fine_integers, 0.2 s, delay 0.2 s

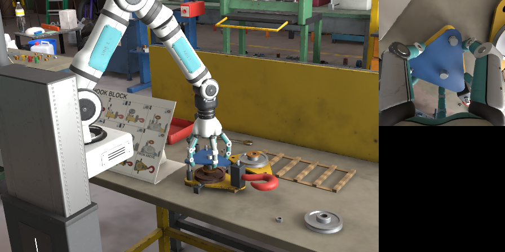R 434 -199 94, 0 0 -100, 0 -100 0, 108, tips 0 -64 147, 64 -19 147, 36 49 147, -36 49 147, -65 -18 146. Base. Camera -907 -1144 833, 74 57 -35, 59 -80 -4
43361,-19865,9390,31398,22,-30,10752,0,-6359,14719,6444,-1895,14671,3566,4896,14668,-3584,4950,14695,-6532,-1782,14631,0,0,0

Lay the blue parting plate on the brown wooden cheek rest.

43364,-20038,11719,31395,28,-23,9294,0,-3904,14467,4890,-1950,14658,2582,3754,14551,-2575,3744,14575,-5309,-1707,14639,-5,-9,-2
